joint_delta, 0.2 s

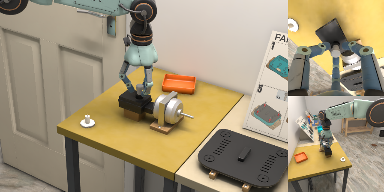R joints -47 54 43 -7 77 4, 447 496 955, -1 0 -100, 72 70 0, 32, tips 0 -24 147, 21 12 147, -21 12 147. Torso joints 254. Camera 1320 -379 1650, -60 62 -50, 70 71 3

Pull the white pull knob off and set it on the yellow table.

R500500500500500500489t500505500i495497500m505497500
